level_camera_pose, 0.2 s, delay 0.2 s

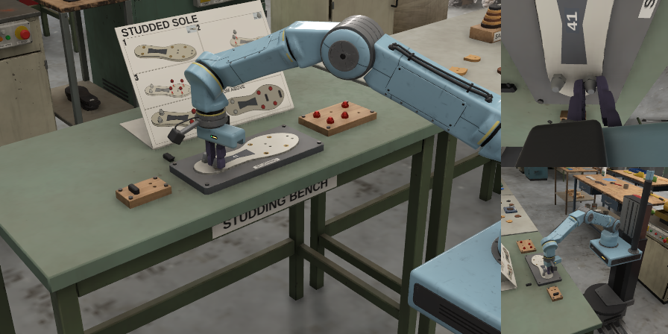R -99 688 1395, 0 100 0, 78 0 -62, 16. Base. Camera 1608, -1 45 89, 100 3 0
R475672599500600500578500438016 B500500500

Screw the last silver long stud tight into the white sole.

R476672600500600500521500402000
